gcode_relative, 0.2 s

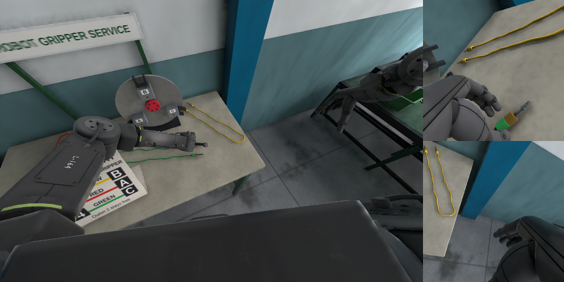R 360 -390 381, -28 15 -95, 94 -15 -30, 81, tips 13 -10 103, 18 89 104, 3 90 105, -11 90 102, -24 88 86. L 537 44 29, 0 0 -100, -100 1 0, 26, tips 13 -20 105, 20 -59 106, 5 -59 105, -8 -33 56, -18 -33 50. Base. Camera 122 -10 702, 53 -6 -85, -12 -99 0

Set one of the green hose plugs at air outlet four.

T2 G91 G1 X-0.1 Y-0.3 Z-7.3 A0.0 B0.0 C0.0 S26.6
